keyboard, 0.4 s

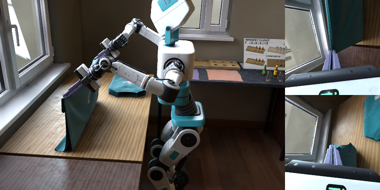R -291 559 1898, -67 60 43, 65 76 -6, 4. L -348 558 1280, -76 65 6, 64 76 -6, 3. Base. Camera 1651, 1 39 92, 100 -2 0

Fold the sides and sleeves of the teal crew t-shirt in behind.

R> d24 f26 s2 l2 x1 L> d24 f26 s2 l2 x1
